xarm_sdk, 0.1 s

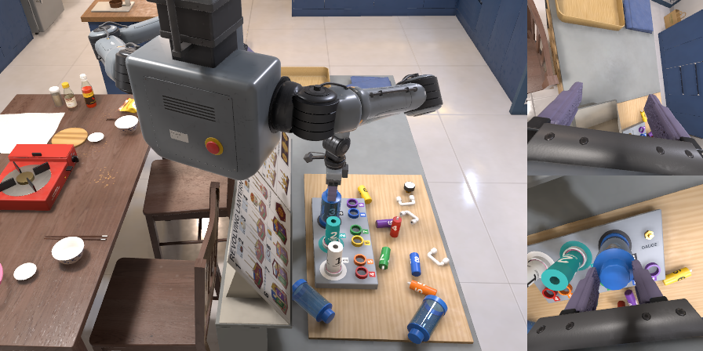R 361 -210 186, 0 0 -100, 95 33 0, 50. L 614 247 459, 55 -33 -76, 5 -90 43, 94. Base. Camera -820 -551 1304, 68 34 -65, 43 -90 -2
right.set_servo_cartesian([361.2, -210.1, 185.9, -180.0, -0.1, 109.1])
right.set_gripper_position(455)
left.set_servo_cartesian([614.4, 246.8, 458.6, 150.4, -28.8, 18.6])
left.set_gripper_position(850)
base.move(0.0, 0.0, 0.0)

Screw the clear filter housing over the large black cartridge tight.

right.set_servo_cartesian([361.5, -209.8, 186.0, -180.0, -0.1, 129.6])
right.set_gripper_position(320)
left.set_servo_cartesian([614.6, 246.9, 458.9, 150.4, -28.8, 18.6])
base.move(-0.1, 0.1, 0.0)
